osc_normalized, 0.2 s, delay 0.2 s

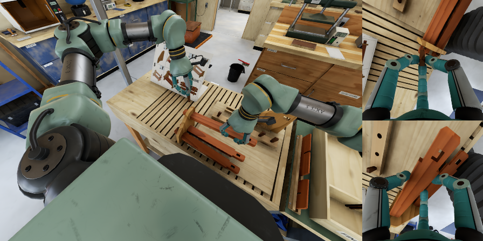R 422 11 160, 7 0 -100, -100 3 -7, 41, tips 0 -35 147, 20 16 144, -20 16 144. L 456 270 239, -3 -31 -95, -55 -79 27, 8, tips 0 13 146, 12 -8 146, -8 -5 145. Base. Camera 87 44 613, 48 33 -81, 57 -82 0

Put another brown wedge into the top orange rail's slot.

[0.000, 0.000, 0.000, 0.000, 0.000, 0.000, 0.63, 0.000, 0.000, 0.000, 0.007, 0.000, 0.009, 0.000, 0.000, 0.000, -0.024, 0.013, -0.043, -0.059, -0.073, -0.204, 1.00, 0.000, 0.000, 0.000, 0.000, 0.000, 0.000, 0.000, 0.000, 0.000, 0.000, 0.000, 0.000]
